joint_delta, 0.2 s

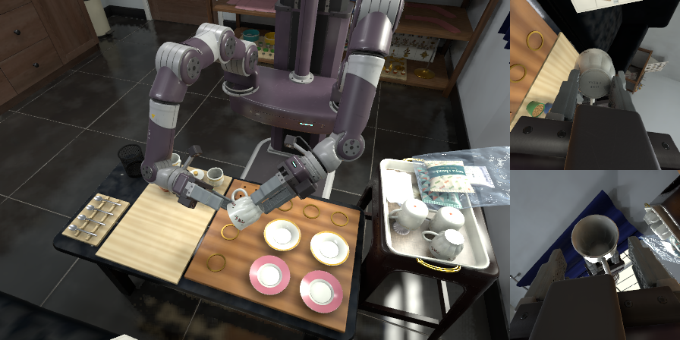R joints 8 53 20 78 -85 -88 154, 560 -34 249, 23 97 2, -55 14 -82, 85. L joints 1 11 37 99 109 45 -55, 542 51 274, 59 -65 -47, 31 -35 88, 41. Torso joints 368. Base. Camera 937 179 822, -64 -23 -73, -33 94 -1

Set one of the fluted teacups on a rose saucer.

R493500500501507507501500 L500500500500501501498489 B500500500
